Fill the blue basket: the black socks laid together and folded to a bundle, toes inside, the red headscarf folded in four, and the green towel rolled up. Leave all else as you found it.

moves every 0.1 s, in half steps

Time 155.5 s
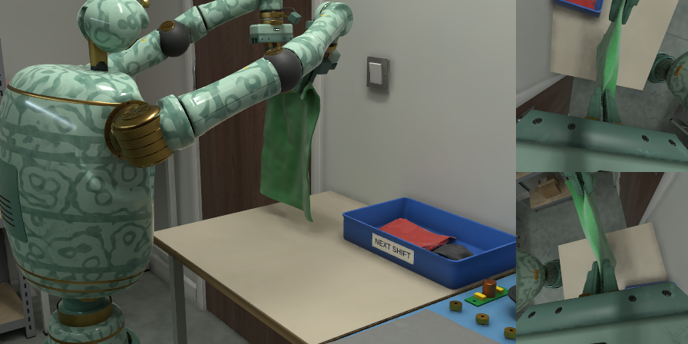C516 R526579702468586541584505555007e509554620 L508572730502599487417495445005e443546716

hold
hold
hold
hold
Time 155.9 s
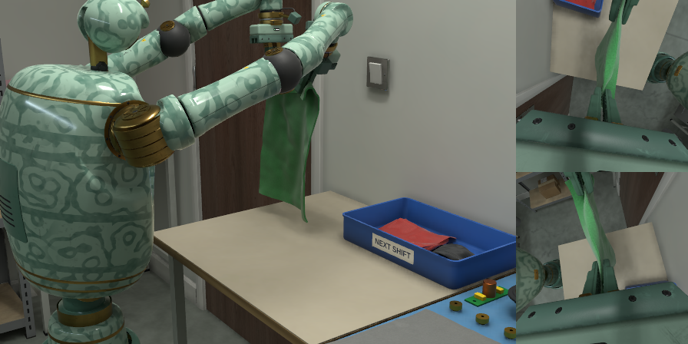C516 R526579702468586541584505555007e509554620 L508572730502599487417495445005e443546716

hold
hold
hold
hold
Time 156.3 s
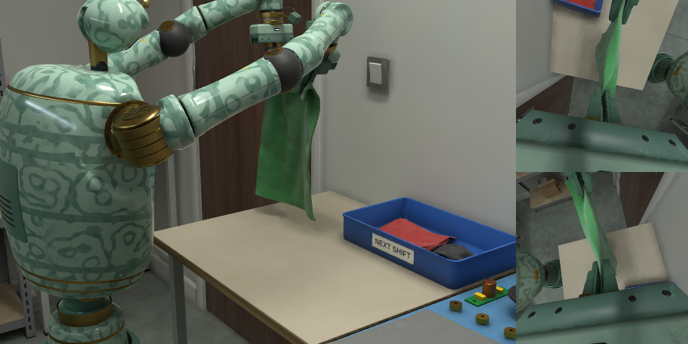C516 R526579702468586541584505555007e509554620 L508572730502599487417495445005e443546716

hold
hold
hold
hold
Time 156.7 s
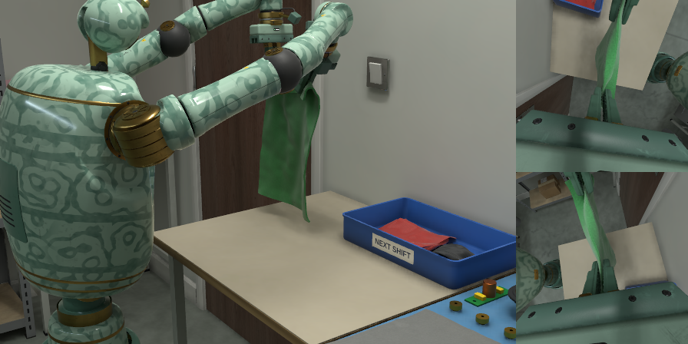C516 R526579702468586541584505555007e509554620 L508572730502599487417495445005e443546716

hold
hold
hold
hold
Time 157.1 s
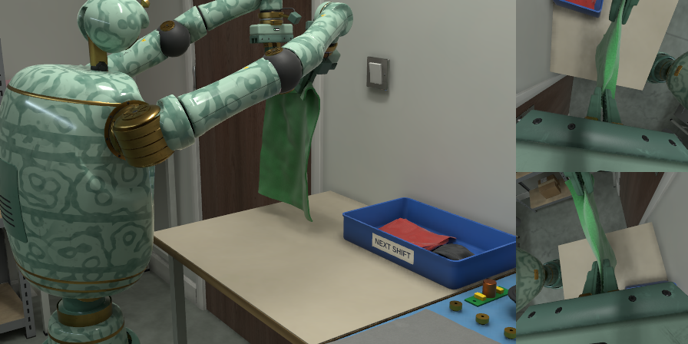C516 R526579702468586541584505555007e509554620 L508572730502599487417495445005e443546716

hold
hold
hold
hold
